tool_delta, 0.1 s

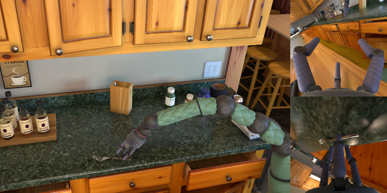R -66 1093 1204, -56 83 -2, 83 56 4, 40. L 719 997 678, -89 7 45, 44 -11 89, 102. Camera 1133, 2 53 85, 100 -4 0

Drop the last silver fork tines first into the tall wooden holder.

R500502521501500500481 L500499501500500500500
